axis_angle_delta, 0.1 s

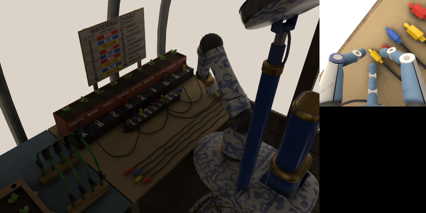R 407 -375 33, -5 -64 -77, -25 75 -61, 34, tips 0 -25 147, 22 13 147, -22 12 147. Base. Camera -322 887 1037, 55 -57 -62, -73 -68 -1

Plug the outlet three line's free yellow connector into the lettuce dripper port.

position: 0.1 -0.3 -1.1; rotation: -0.08 -0.31 -0.95 0.6; gripper: 2.5; thumb: 0.0 0.5 0.0; index: -0.4 -0.3 0.0; middle: 0.5 -0.2 0.0
base: 0.0 0.0 0.0
